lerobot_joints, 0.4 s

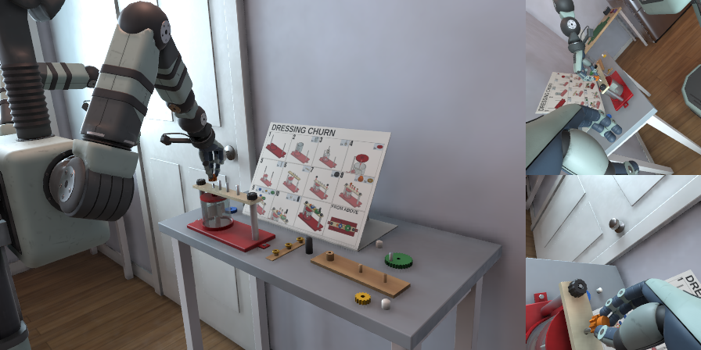R joints 156 -1 34 116 11 -1 -7, 475 11 166, 5 2 -100, 87 50 6, 8, tips 13 28 104, 20 50 105, 5 49 105, -8 36 47. L joints 168 46 1 89 32 -73 -122, 423 378 229, 0 0 -100, -16 99 0, 35, tips 13 -15 104, 20 -63 105, 5 -63 105, -8 -34 56. Torso joints 680. Base. Camera -184 -902 469, 66 70 -27, 72 -69 -7
{"right_j1.pos": 155.7, "right_j2.pos": -0.8, "right_j3.pos": 33.5, "right_j4.pos": 116.4, "right_j5.pos": 10.9, "right_j6.pos": -1.3, "right_j7.pos": -7.5, "right_grip.pos": 10, "right_thumb_x.pos": 12.8, "right_thumb_y.pos": 28.3, "right_thumb_z.pos": 104.1, "right_index_x.pos": 20.3, "right_index_y.pos": 49.5, "right_index_z.pos": 105.2, "right_middle_x.pos": 4.8, "right_middle_y.pos": 48.9, "right_middle_z.pos": 105.2, "right_ring_x.pos": -8.3, "right_ring_y.pos": 35.8, "right_ring_z.pos": 47.3, "left_j1.pos": 168.4, "left_j2.pos": 46.4, "left_j3.pos": 1.0, "left_j4.pos": 89.3, "left_j5.pos": 32.1, "left_j6.pos": -73.3, "left_j7.pos": -122.3, "left_grip.pos": 44, "left_thumb_x.pos": 12.8, "left_thumb_y.pos": -15.3, "left_thumb_z.pos": 104.3, "left_index_x.pos": 19.6, "left_index_y.pos": -63.5, "left_index_z.pos": 105.5, "left_middle_x.pos": 5.3, "left_middle_y.pos": -63.1, "left_middle_z.pos": 105.1, "left_ring_x.pos": -8.2, "left_ring_y.pos": -33.9, "left_ring_z.pos": 55.6, "t1.pos": 680.4, "forward.pos": 0.0, "left.pos": 0.0, "turn_left.pos": 0.0}

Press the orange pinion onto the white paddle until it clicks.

{"right_j1.pos": 155.7, "right_j2.pos": -0.5, "right_j3.pos": 33.3, "right_j4.pos": 116.5, "right_j5.pos": 10.8, "right_j6.pos": -1.3, "right_j7.pos": -7.8, "right_grip.pos": 0, "right_thumb_x.pos": 13.2, "right_thumb_y.pos": 37.9, "right_thumb_z.pos": 101.1, "right_index_x.pos": 19.1, "right_index_y.pos": 43.9, "right_index_z.pos": 103.4, "right_middle_x.pos": 4.7, "right_middle_y.pos": 44.0, "right_middle_z.pos": 103.2, "right_ring_x.pos": -8.3, "right_ring_y.pos": 35.8, "right_ring_z.pos": 47.2, "left_j1.pos": 168.4, "left_j2.pos": 46.4, "left_j3.pos": 1.1, "left_j4.pos": 89.3, "left_j5.pos": 32.1, "left_j6.pos": -73.2, "left_j7.pos": -122.3, "left_grip.pos": 44, "left_thumb_x.pos": 13.2, "left_thumb_y.pos": -15.3, "left_thumb_z.pos": 105.0, "left_index_x.pos": 19.5, "left_index_y.pos": -63.3, "left_index_z.pos": 105.5, "left_middle_x.pos": 5.3, "left_middle_y.pos": -63.2, "left_middle_z.pos": 105.0, "left_ring_x.pos": -8.2, "left_ring_y.pos": -33.9, "left_ring_z.pos": 55.7, "t1.pos": 680.4, "forward.pos": 0.0, "left.pos": 0.0, "turn_left.pos": 0.0}
